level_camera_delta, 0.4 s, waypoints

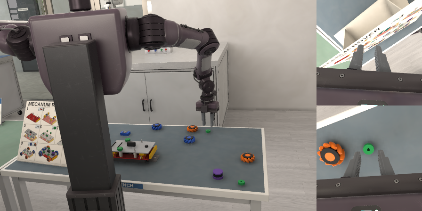R 208 630 1495, 0 100 0, 87 0 -50, 33. L -511 349 1393, 0 100 0, 49 0 -87, 22. Base. Camera 1482, -3 32 95, 100 9 0

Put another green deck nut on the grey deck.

R499505500500500500513 L500500500 B500500500
